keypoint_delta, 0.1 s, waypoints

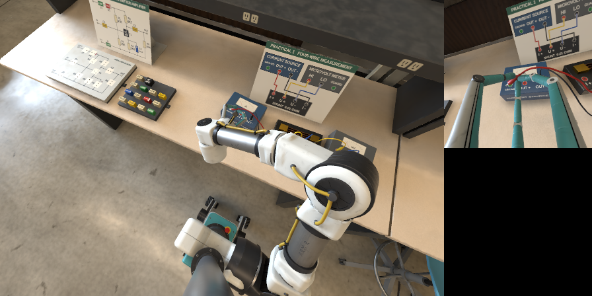R 67 670 440, 33 47 82, 52 63 -57, 5, tips 0 -13 199, 3 4 196, -8 4 198. Base. Camera 849, 0 93 36, 100 0 0

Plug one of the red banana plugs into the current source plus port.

R505511511509490500515473508t500518494i497488497m504489497 B500500500
